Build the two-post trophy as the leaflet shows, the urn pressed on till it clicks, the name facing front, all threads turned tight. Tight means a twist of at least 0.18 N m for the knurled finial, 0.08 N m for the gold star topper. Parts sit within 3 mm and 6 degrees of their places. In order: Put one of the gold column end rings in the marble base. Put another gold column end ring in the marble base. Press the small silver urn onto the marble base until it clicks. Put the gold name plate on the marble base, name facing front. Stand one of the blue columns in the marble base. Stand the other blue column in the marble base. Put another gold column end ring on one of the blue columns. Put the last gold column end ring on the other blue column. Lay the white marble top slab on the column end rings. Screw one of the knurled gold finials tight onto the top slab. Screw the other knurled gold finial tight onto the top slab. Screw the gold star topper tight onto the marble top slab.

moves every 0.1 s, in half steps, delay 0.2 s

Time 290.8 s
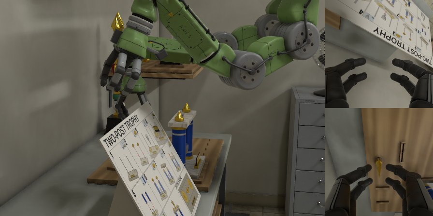C510 R475592683500600500598500480031t519477646i518524646m482523647r482477647e553527682 L471543541461592488530500405054t518535634i518465634m482466634r482535634e551534570

R504536502
R504532502
R504522502
R502510502
hold
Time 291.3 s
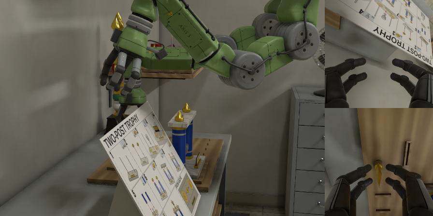C510 R475602683500600500598500480031t519477646i518524646m482523647r482477647e552529682 L471543541462592488530500405054t518535634i518465634m482466634r482535634e551534570

R502498500
hold
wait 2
Rt500505500i500495500m500495500r500505500
hold
Rm500494500r500505500
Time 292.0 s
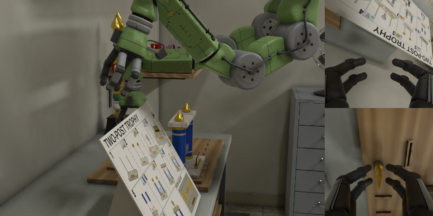C510 R475603683500600500598500480030t519477646i518523646m482523647r482477647e552530682 L471543541462592488530500405054t518535634i518465634m482466634r482535634e551534570

Rt500505500i500495500m500494500r500505500
Ri500495500m500494500r500505500
Rt500504500i500495500m500494500r500505500
Rt500505500i500495500m500494500r500505500
Ri500495500m500494500r500505500
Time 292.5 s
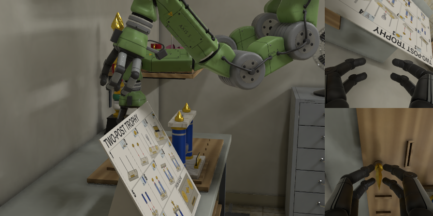C510 R475603683500600500598500480014t519485646i518515647m482513647r482485647e552530682 L471543541462592488530500405054t518535634i518465634m482466634r482535634e551534570

Rt500505500i500495500m500494500r500505500
Rt500505500i500495500m500494500r500505500
Ri500495500m500495500r500505500
Rt500505500i500495500r500505500
Rt500501500i500499499m500498499r500502499
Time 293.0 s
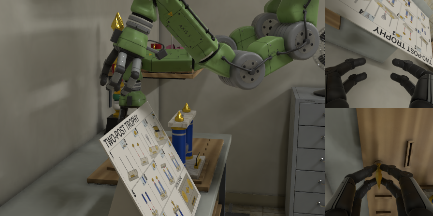C510 R475603683500600500598500480001t519492646i518509647m482506647r482491647e552530682 L471543541462592488530500405054t518535634i518465634m482466634r482535634e551534570

Rt500505497i500492496m500490495r500509495
Rt500509495i500486492m500483491r500515492
Rt500510494i500484492m500482490r500517491
hold
R504490502e498510500
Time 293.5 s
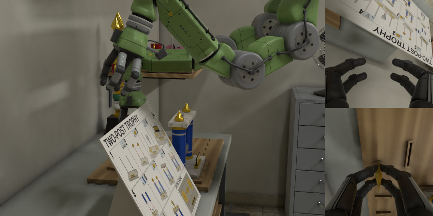C510 R475603683500600500598500480000t519495645i518505645m482504646r482494646e552530682 L471543541462592488530500405054t518535634i518465634m482466634r482535634e551534570

R504476502t500508496i500487494m500484492e500508500
R504464498
R506454490
R515456478
R523456461t499509496i500486493m500483491r500517492
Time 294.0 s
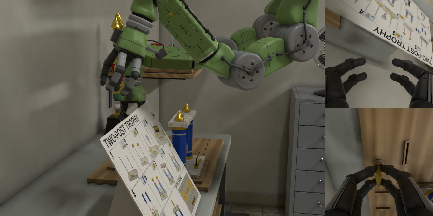C510 R476596682499600500598501480000t519495645i518505645m482503646r482494646e554531682 L471543541462592488530500405054t518535634i518465634m482466634r482535634e551534570

R529454443t499511495i500484492m500481490r500519490
R534448433t499513494i500482490m500479488r500521489
R538444427t500513493i500480489m500478487r500522488
R538442423500500498500
R538442423
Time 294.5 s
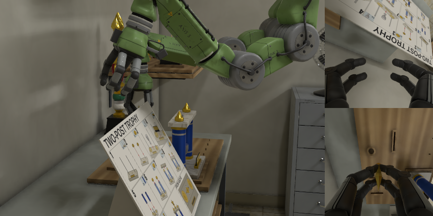C510 R483583667499600500598501480000t519496645i518505645m482503646r482494646e560531676 L471543541462592488530500405054t518535634i518465634m482466634r482535634e551534570

R540440423
R540440423
R540440423
R542444423
R546444423
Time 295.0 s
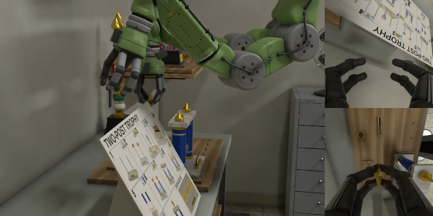C510 R493567646499600500598501479000t519496645i518505645m482503646r482494646e565526668 L471543541462592488530500405054t518535634i518465634m482466634r482535634e551534570

R552448429
R560456436
R563468448
R563480464
R557490477
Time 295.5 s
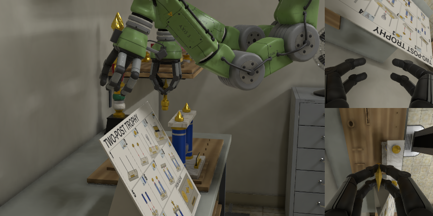C510 R507555628499600500598501480000t519496645i518505645m482503646r482494646e571520661 L471543541462592488530500405054t518535634i518465634m482466634r482535634e551534570

R548496485
R532500493
R516500498t499508496i500487494m500484492r500515493
hold
R502500502
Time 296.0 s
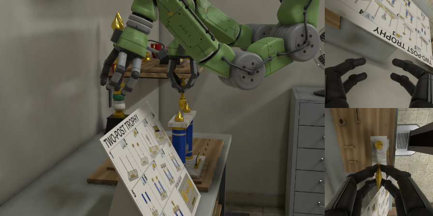C510 R517554624500600500598500480000t519496645i518505645m482503646r482494646e578519662 L471543541462592488530500405054t518535634i518465634m482466634r482535634e551534570

Rr500516492
hold
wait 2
R502506502500498498500
R502512502498494498500
R502516502498494498500
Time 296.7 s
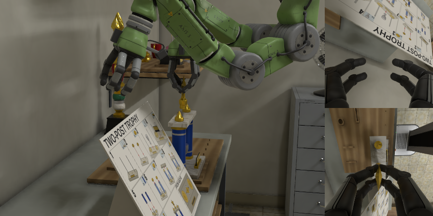C510 R517554624500600500598500480000t518495645i518505645m482503646r482494646e578519662 L471543541462592488530500405054t518535634i518465634m482466634r482535634e551534570

R502516502e500506502
R502514502500498500500e500504502
R504512502e500504502
R504508502e500504502
hold
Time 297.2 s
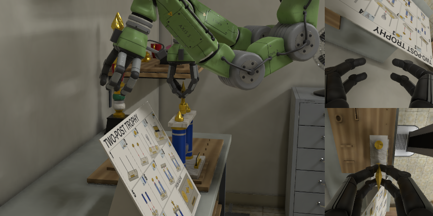C510 R517559624502600500599498483000t518495645i518505645m482503646r482494646e578521662 L471543541462592488530500405054t518535634i518465634m482466634r482535634e551534570

Rt500510495i500485493m500482490r500518491
Rt500512494i500483491m500480488r500520489
R502502502500504500500t500513493i500481489m500477486r500522487
R504500502500528502500e502496500
R504498502500558502500
R504496502502588502500
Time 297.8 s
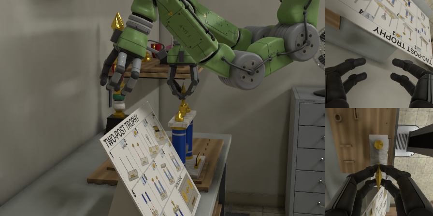C510 R517559623501600499598499480000t519496645i518505645m482503646r482495646e578521662 L471543541462592488530500405054t518535634i518465634m482466634r482535634e551534570

R504496502502608502500
R504496502500618500500
R504496502500618500500
R504496502500618500500
R504496502500618500500
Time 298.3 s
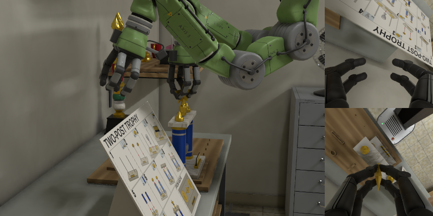C510 R517559623500600500546500411000t519496645i518505645m482503646r482494646e578525662 L471543541462592488530500405054t518535634i518465634m482466634r482535634e551534570

R504496502500618500500
R504496502500618500500
R504496502500618500500
R504496502498618500500
R506496502498618500500
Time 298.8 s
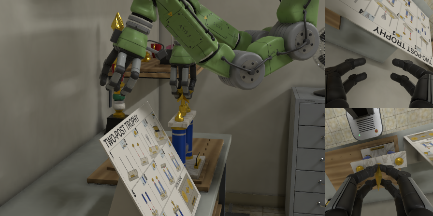C510 R516559624500600500442500419000t519496645i518505645m482503646r482495646e578524662 L471543541462592488530500405054t518535634i518465634m482466634r482535634e551534570

R506496502500618500500
R504496502500616500500
R504496502500614500500
R504496502500598500500
R504496500500576500500
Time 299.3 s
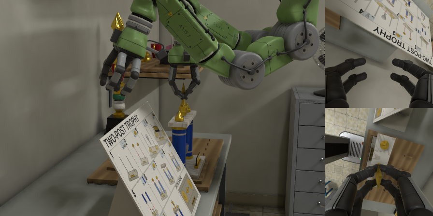C510 R516559624500600500403500523000t519496645i518505645m482503646r482495645e578524662 L471543541462592488530500405054t518535634i518465634m482466634r482535634e551534570

R504496500498544502500
hold
R504496500500502500500
hold
hold
